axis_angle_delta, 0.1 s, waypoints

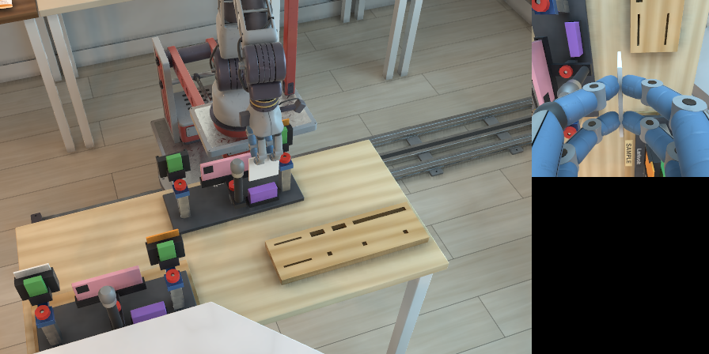R 758 -80 303, 1 0 -100, 100 -2 1, 0, tips 18 -7 147, 18 8 146, -18 8 146, -18 -7 146. Base. Camera 1684 -419 1311, -63 23 -74, 35 94 0

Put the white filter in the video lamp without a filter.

position: -5.6 -4.8 1.0; rotation: 0.47 0.88 -0.01 0.7; thumb: 0.0 1.1 -0.6; index: 0.0 -1.6 -0.7; middle: 0.0 -1.3 -0.6; ring: 0.0 1.2 -0.6
base: 0.0 0.0 0.0
